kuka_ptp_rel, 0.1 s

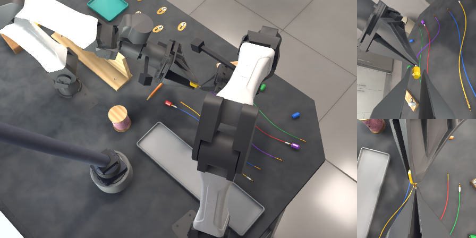R joints 30 20 92 71 59 86, 299 -19 124, -29 43 -85, 84 55 -1, 2. L joints 39 -17 157 -25 74 108, 282 8 127, 50 -77 -40, -56 7 -82, 19. Camera -44 -473 1073, 22 40 -89, 77 -64 -9

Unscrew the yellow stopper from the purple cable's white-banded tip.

R: GRIP(0.0)
L: GRIP(36.0)
